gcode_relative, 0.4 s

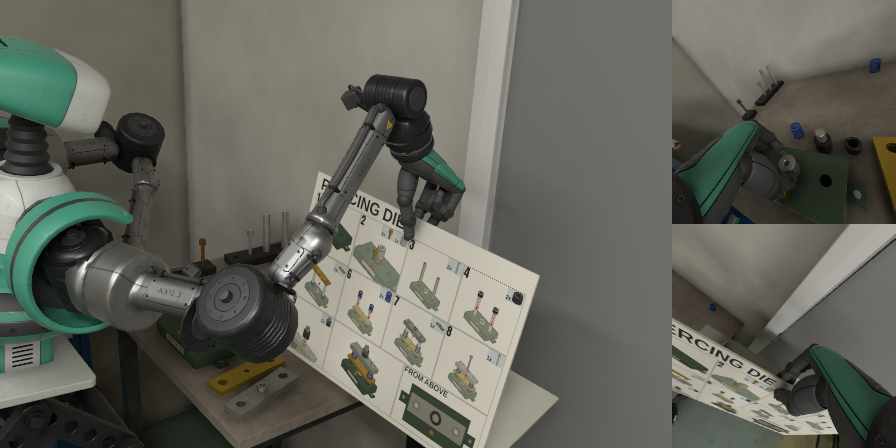R 443 -439 403, -18 -1 -98, 98 2 -18, 0, tips 16 39 124, 24 50 126, 7 52 124, -10 43 56, -22 42 51. L 331 33 51, 27 -9 -96, -75 -65 -15, 12, tips 16 -28 124, 16 -65 125, 6 -45 62, -10 -43 56, -22 -41 51. Base. Camera -303 -1242 907, 55 73 -42, 81 -59 4

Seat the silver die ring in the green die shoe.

T2 G91 G1 X-0.4 Y-0.2 Z-6.7 A0.0 B0.0 C0.0 S0.0
T2 M100 (thumb) 1.7 -13.6 -7.2
T2 M100 (index) 3.1 13.4 -8.5
